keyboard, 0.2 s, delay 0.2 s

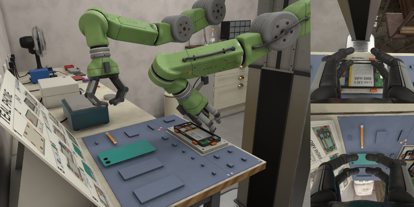R -153 235 677, 10 98 -17, 86 0 50, 14, tips 18 -15 130, 18 15 130, -18 14 131, -18 -15 131. L 164 308 701, 56 76 32, 49 0 -87, 38, tips 19 27 146, 18 -27 147, -18 -31 147, -18 31 148. Base. Camera 359, -1 32 95, 100 4 0

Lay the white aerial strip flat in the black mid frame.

L> d2 r1 w1 k2 j4 middle 0 1 0 ring 0 -2 0
